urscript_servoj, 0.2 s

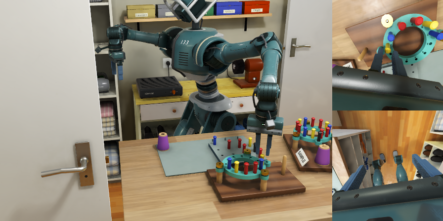R joints 102 27 -87 98 -78 97 -107, 437 -73 240, 0 0 -100, 0 -100 0, 110. L joints 35 113 -71 67 -57 69 -3, 171 746 133, 0 0 -100, 72 -70 0, 22. Torso joints 412. Base. Camera 858 1546 673, -36 -86 -36, -92 40 -3
servoj([1.7838, 0.4667, -1.5176, 1.7144, -1.3594, 1.6887, -1.8758]) # right
rq_move(0) # right
servoj([0.6057, 1.9769, -1.2325, 1.1680, -1.0024, 1.2081, -0.0487]) # left
rq_move(205) # left
set_torso([0.412])
set_base([0.000, 0.000, 0.0000])

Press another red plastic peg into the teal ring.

servoj([1.7824, 0.4671, -1.5184, 1.7161, -1.3607, 1.6873, -1.8749]) # right
servoj([0.6769, 2.1064, -1.3369, 1.3837, -1.0065, 1.1331, -0.0179]) # left
rq_move(191) # left
